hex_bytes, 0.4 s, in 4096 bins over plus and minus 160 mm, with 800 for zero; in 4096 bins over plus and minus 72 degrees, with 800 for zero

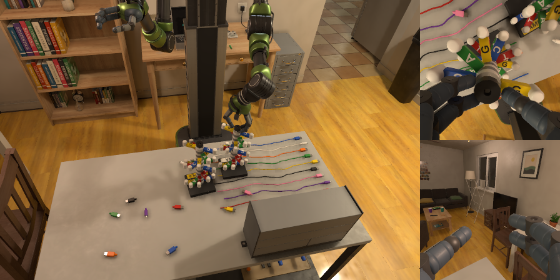R -310 380 863, -42 3 -91, -90 -14 41, 44, tips 0 -31 146, 12 30 147, -12 30 146. L 132 800 861, 0 100 0, -94 0 33, 27, tips 0 22 143, 12 -25 146, -12 -18 144. Base. Camera 1837, 2 72 70, 100 -2 0

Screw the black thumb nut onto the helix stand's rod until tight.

800800800800800800A6380080080080080080080080080080B7F86778007FD7C88988008CB81A80075980D800710829800800800
